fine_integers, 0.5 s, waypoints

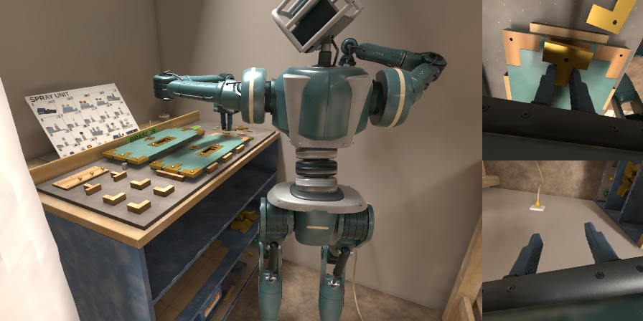R 359 -139 227, 0 0 -100, 0 100 0, 60. L 343 361 91, -1 1 -100, -42 -91 0, 21. Base. Camera -906 136 461, 91 12 -39, 12 -99 -1
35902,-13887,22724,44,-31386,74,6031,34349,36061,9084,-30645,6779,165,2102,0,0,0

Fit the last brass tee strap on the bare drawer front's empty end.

35905,-13882,22753,43,-31391,70,6031,34124,35438,8060,-30929,5439,32,1117,-11,6,1
